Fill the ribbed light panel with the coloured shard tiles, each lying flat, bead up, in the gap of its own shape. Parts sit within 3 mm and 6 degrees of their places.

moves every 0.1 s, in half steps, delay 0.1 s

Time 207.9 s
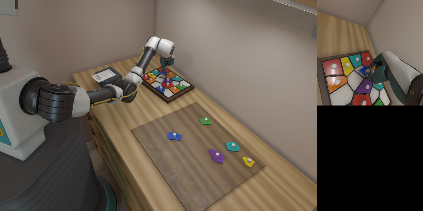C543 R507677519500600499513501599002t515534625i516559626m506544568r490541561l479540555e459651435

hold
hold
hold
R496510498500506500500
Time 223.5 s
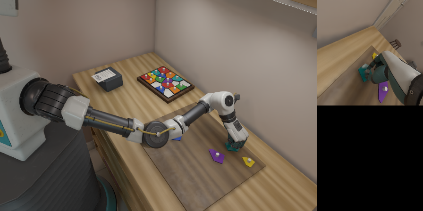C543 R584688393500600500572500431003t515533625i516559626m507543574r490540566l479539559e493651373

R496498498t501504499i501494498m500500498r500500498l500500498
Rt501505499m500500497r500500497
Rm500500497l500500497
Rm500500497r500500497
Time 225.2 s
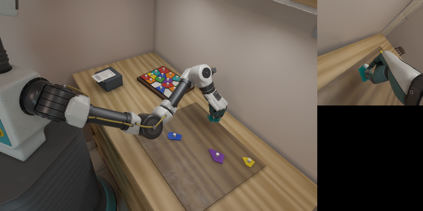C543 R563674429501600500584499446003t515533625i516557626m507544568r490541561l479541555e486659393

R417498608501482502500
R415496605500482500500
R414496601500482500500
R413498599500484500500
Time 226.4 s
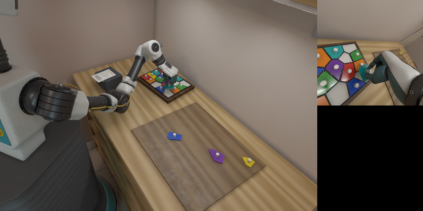C543 R513674484500600500597500477003t515533625i516557626m507544568r490541561l479541555e451665430

R418506564500486500500
R439512545500490500500
R461512525502494499500
R480510510
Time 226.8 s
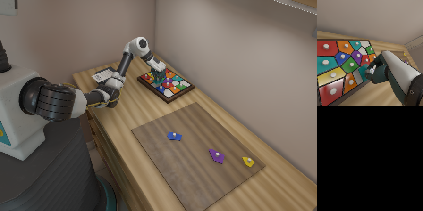C543 R498677497500600499599499486003t515533625i516557626m507544568r490541561l479541555e438663437

R496504501501498502500
hold
R499496498
hold
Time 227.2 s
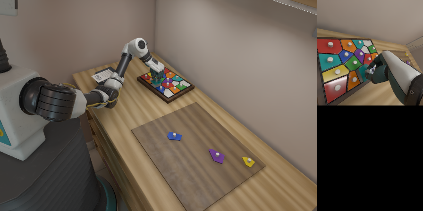C543 R498678497500600500599500487003t515533625i516557626m507544568r490541561l479541555e438664437

hold
R496508498
R498518497
R498522497
R499514498
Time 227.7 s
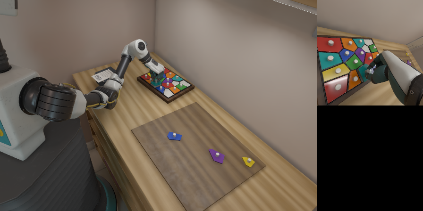C543 R497681497500600500599500487003t515533625i516557626m507544568r490541561l479541555e437665436

R497510500
R497508500t501504499i500497499
Rt500501500i500499500
R499502498t500499500i500501500
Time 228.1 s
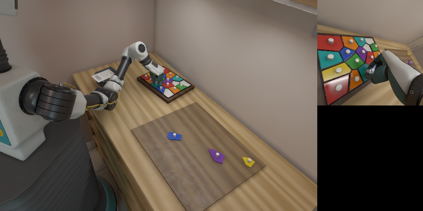C543 R497683497500600500599500487003t515533625i516558626m507544568r490541561l479541555e437666436

Rt500497500i500503500
Rt500496500i500503500
hold
Rt500500499i499503500m500500502r500500502l500500501
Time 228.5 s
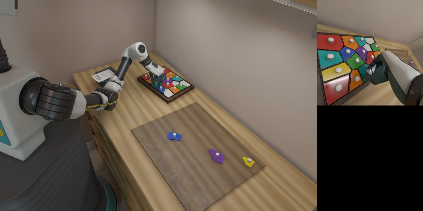C543 R498684497500600500599500487009t515529625i516561626m507544568r490541561l479541555e437666435

Rt500502500m500499504l500499503
Rt500502500i500501500
Rm500499503r500500502l500499503
Rm499500502
Rm499500502r500500502
hold
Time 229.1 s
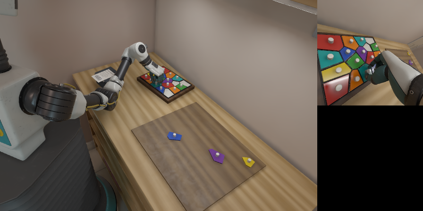C543 R498684497500600500599500487007t515531625i516563626m506543574r490541565l478539559e437666435

Rr500499501
R499496498
hold
R499488498t500497499i499503499
R497472500
R511462489500502497500t500498500
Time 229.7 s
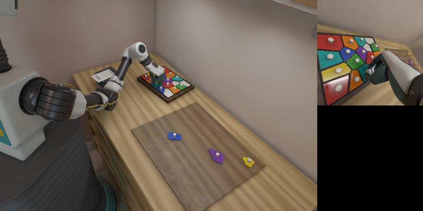C543 R498683497500600500599500487008t515530625i516563626m506543574r491540566l478539559e437666435

R535462473502504499500
R564472449500506500500
R585482433500508500500
R595492420500508500500
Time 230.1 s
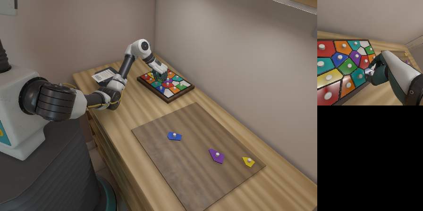C543 R504677492500600500599500484011t515528624i515565625m506543574r491540566l478539559e442665435

R596494415500508500500
R594494413500508500500
R592494413499510498500
R590496411499510498500
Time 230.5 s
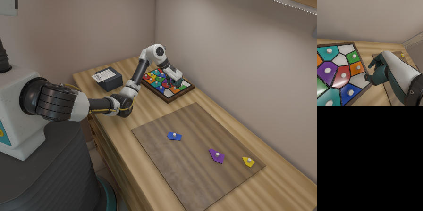C543 R525677475500600500598500478011t515528625i515565625m506543574r491540566l478539559e461667422

R588494408500510500500
R587496406500508500500
R585494405502508499500
R585494400500508497500
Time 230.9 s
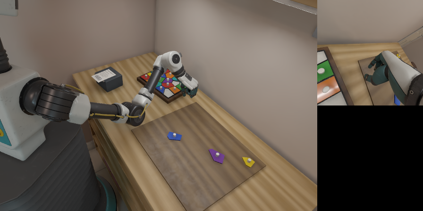C543 R543677457500600500596500472011t515528625i515565625m506543574r491540566l478539559e474666408

R582494400500508500500
R578494398500508500500
R576494397500508500500
R574496396499508498500
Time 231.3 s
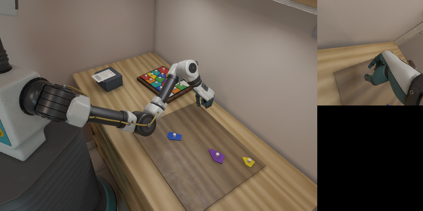C543 R558677440500600500595500468011t515528625i515565625m506543574r491540566l478539559e483663395

R572496395499510498500
R570494392500510500500
R566494390502508499500
R563494387502508499500
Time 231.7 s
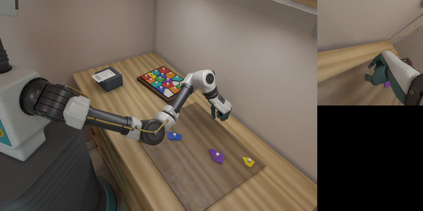C543 R574677417499600500592500462011t515528625i515565625m506543574r491540566l478539559e493653374

R562494388499508498500
R561494386499508498500
R557494384499508498500
R551500386502508499500
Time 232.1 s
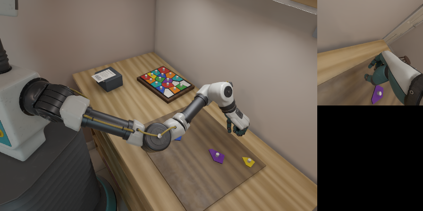C543 R585677398500600500591500458011t515528625i515565625m506543574r491540566l478539559e496645364

R544508394502508499500
R535520412
R521528440499504498500
R508528468
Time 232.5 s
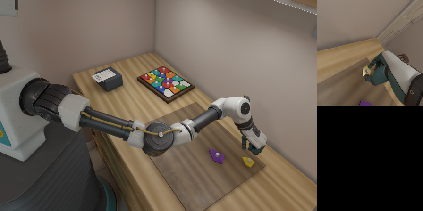C543 R596679377500600501588500453011t515529625i515565625m506543574r491540566l478539559e497639358

R499518488
hold
R493498498
hold
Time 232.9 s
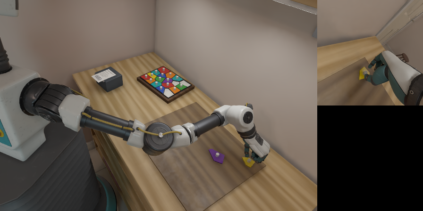C543 R597683374500600500588500453011t515529625i515565625m506543574r491540566l478539559e497640359

hold
hold
R490508497
R489520499t500506500i500497500
R489522499
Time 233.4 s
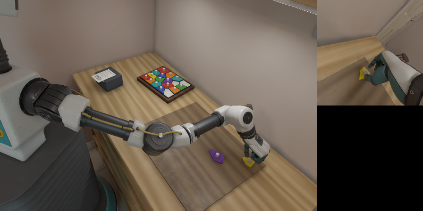C543 R597684374500600500588500453011t515529625i515565625m506543574r491540566l478539559e497640359

R492514499t500506500i500496501
R493504498t500505500i500496500
Rt500505500i501495500
Rt500501499i500497499
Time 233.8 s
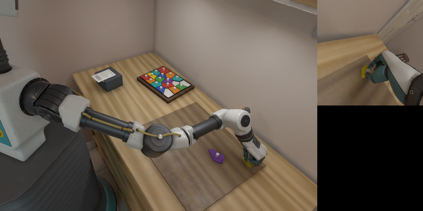C543 R596688374500600500588500453002t515535625i515561626m506543574r491540566l478539559e496642359

Rt500504498i501494498m500500499r500500499l501500499
Rm500500497r500500497l501500497
Rt500506499
Ri500496499m500500497r500500497
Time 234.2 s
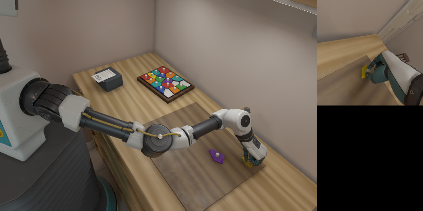C543 R596688374500600500588500453002t515535624i516560625m506543573r491540565l479539558e496642359

Rt501505499m500500497r499501498l500501498
R493494498
R493484498
R493470501
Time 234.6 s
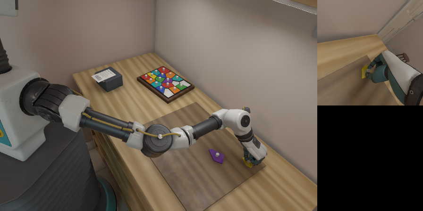C543 R596688374500600500588500453002t515535625i516560625m506544569r490541561l479540555e496642358

R490446513500496500500
R486430534500490500500
R478434569500478500500
R467452600500468500500
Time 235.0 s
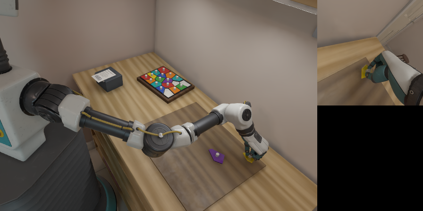C543 R596678379500600500590499456002t515535625i516560625m506544569r490541561l479540555e497638358

R459476619501460502500
R456488626501458502500
R455496624500458500500
R451498625500456500500
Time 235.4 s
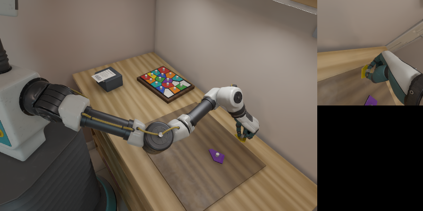C543 R590674399500600500597500477002t515535625i516560625m506544569r490541561l479540555e497642362

R448496622502454499500
R446496622503454500500
R443496621500454500500
R440498621500452500500
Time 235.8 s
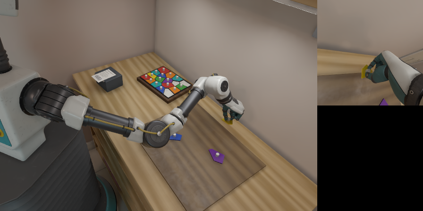C543 R581674423500600500600500507002t515535625i516560625m506544569r490541561l479540555e494650373

R436496616500448500500
R434496613501448502500
R429496614501446502500
R428496612502444499500
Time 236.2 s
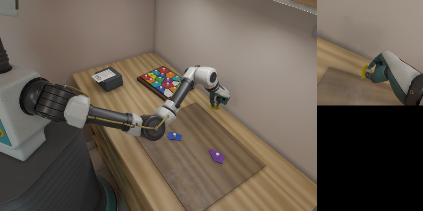C543 R567674449500600500590500544002t515535625i516560625m506544569r490541561l479540555e489656390

R424496611502440499500
R423496606500440500500
R419496607501436502500
R416496604501436502500
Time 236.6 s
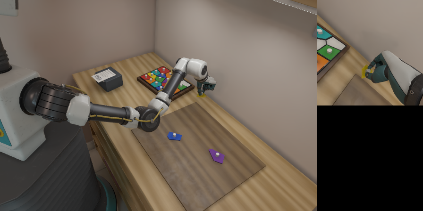C543 R555674468500600499569500572002t515535625i516560625m506544569r490541561l479540555e485657400

R412496602500434500500
R411496600500432500500
R415498592502434499500
R422502579503440500500
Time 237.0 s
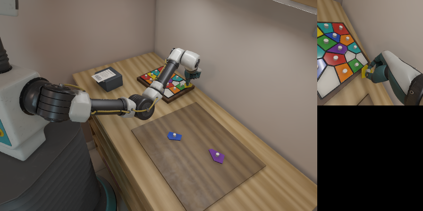C543 R537674491500600499526501597002t515535625i516560625m506544569r490541561l479540555e477652418

R439510558503454500500
R455514540500466500500
R476512519500482500500
R489504506
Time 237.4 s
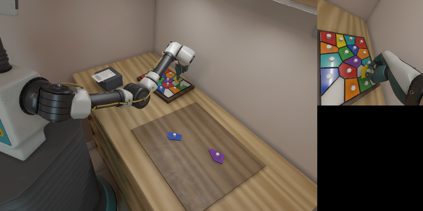C543 R526677502500600500497500600002t515535625i516560625m506544569r490541561l479540555e473648425

hold
R498498497
hold
hold
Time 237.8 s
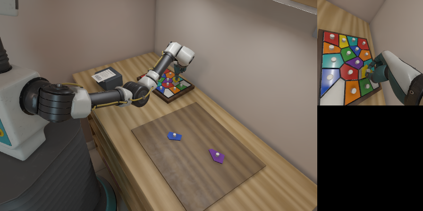C543 R526678503500600500496500600002t515535625i516560625m506544569r490541561l479540555e473648425

hold
R498508497
R497520500
R497524500500502500500
R497518500
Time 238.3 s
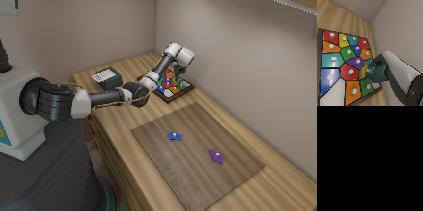C543 R526681503500600500496500600002t515535625i516560625m506544569r490541561l479540555e473649425

R498510497
R496506498i501497500r500500499
R496502498t500501500i500499500r500500499
R496500498t500499500i500501500r500500501
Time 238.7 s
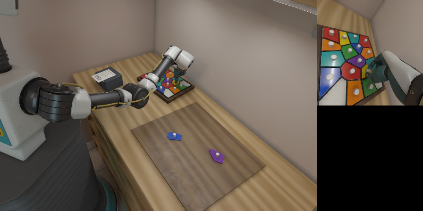C543 R526683503500600500497500600002t515535625i516560626m506544569r490541561l479540555e473650424

Rt500497500i499504500r500500501
hold
hold
Rt500498500i500499500m500500502r500500502l500500502
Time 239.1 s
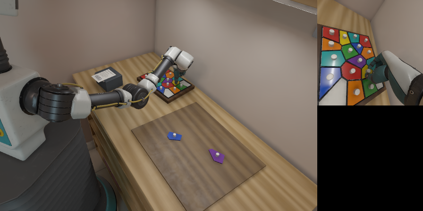C543 R526684503500600500497500600006t515532625i515563626m506543569r490541562l479540555e473650424

Rt500499500i500499500l500499503
R498490497t500497500i500502500m500500502r500500502
R498476497m500500502r500500502l501499502
R497458500m500500502r500500502
R497444500m500500502r500500502l500500501
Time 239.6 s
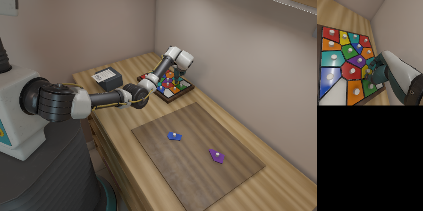C543 R526682503500600500497500600010t515529625i515565626m506543572r490540565l479539558e473649425

R496444498m500500502l500500501
R496452498
R496464498
hold
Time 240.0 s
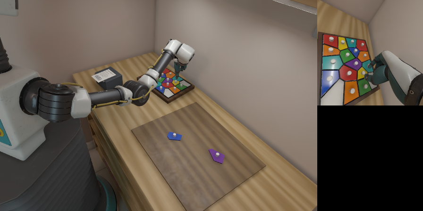C543 R526673503500600500497500600011t515529625i515565626m506543574r490540566l479539560e474646426

hold
hold
B499500499
B490501494
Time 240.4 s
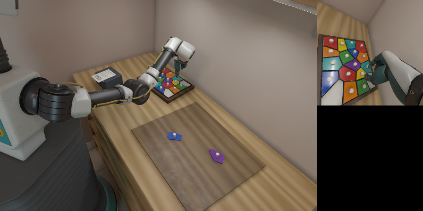C543 R526671503500600500497500600011t515529625i515565626m506543574r490540566l479539560e474645426

B476504486
B461507477
B452508472
R493490491 B452508472
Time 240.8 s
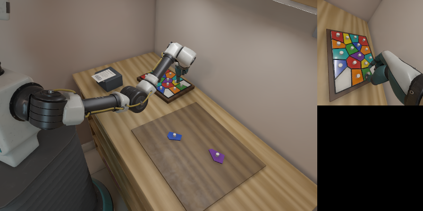C543 R526671481500600500503500600011t515529625i515565626m506543574r490540566l479539560e469646407

B462506478
B477503486
hold
hold
